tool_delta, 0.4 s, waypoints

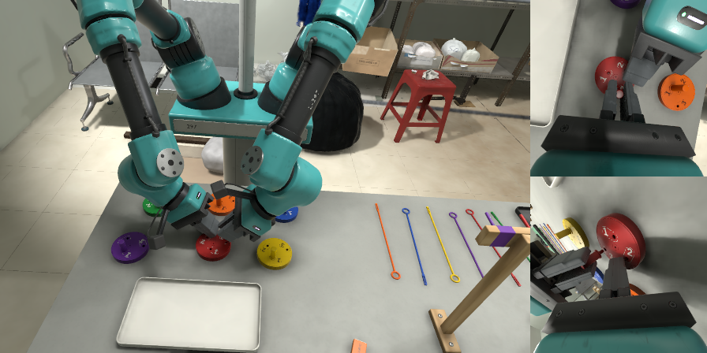R -84 562 470, 66 74 -8, -73 67 13, 0. L -46 539 445, -65 76 -2, -4 0 100, 10. Camera 589, 4 65 76, 100 -6 0

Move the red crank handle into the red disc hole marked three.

R500512513498498502501 L498500503500500500490
